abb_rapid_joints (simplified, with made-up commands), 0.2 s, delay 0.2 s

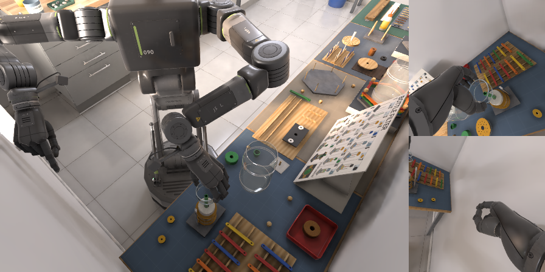R joints 125 80 -122 126 -113 51 -137, 439 -304 312, 17 4 -98, 96 21 17, 0, tips 32 78 95, 29 110 122, 6 40 64, -10 37 59, -22 37 54. L joints 95 20 -105 87 62 -93 114, 549 115 220, 0 1 -100, -71 -71 0, 58, tips 15 -12 124, 21 -85 126, 4 -84 125, -13 -79 121, -28 -81 109. Torso joints 373. Base. Camera 865 92 893, -61 4 -79, 9 100 -2
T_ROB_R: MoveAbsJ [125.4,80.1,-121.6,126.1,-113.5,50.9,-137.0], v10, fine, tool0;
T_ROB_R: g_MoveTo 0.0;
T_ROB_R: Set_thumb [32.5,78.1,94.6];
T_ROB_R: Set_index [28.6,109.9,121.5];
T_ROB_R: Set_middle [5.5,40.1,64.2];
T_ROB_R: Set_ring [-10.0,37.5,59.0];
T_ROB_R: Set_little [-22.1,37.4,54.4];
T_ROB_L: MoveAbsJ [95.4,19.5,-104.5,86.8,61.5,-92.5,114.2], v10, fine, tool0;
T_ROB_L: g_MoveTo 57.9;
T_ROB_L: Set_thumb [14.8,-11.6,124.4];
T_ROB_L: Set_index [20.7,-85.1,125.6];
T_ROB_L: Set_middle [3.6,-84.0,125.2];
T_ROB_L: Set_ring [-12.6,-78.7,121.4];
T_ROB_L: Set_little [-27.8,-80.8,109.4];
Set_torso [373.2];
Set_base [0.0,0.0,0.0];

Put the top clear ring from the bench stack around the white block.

T_ROB_R: MoveAbsJ [125.6,80.1,-121.5,126.0,-113.2,51.1,-137.1], v10, fine, tool0;
T_ROB_R: Set_thumb [32.4,78.3,94.4];
T_ROB_R: Set_index [28.6,110.0,121.4];
T_ROB_R: Set_middle [5.5,39.9,65.0];
T_ROB_R: Set_ring [-10.0,37.7,59.1];
T_ROB_R: Set_little [-21.7,37.5,55.2];
T_ROB_L: MoveAbsJ [92.0,18.4,-107.8,85.2,59.1,-88.8,116.8], v150, fine, tool0;
T_ROB_L: g_MoveTo 43.5;
T_ROB_L: Set_thumb [15.1,-22.9,123.4];
T_ROB_L: Set_index [20.3,-77.7,125.5];
T_ROB_L: Set_middle [3.8,-79.8,124.5];
T_ROB_L: Set_ring [-12.6,-78.6,121.4];
T_ROB_L: Set_little [-27.8,-81.4,109.4];
Set_torso [372.0];
Set_base [-0.1,0.0,0.0];
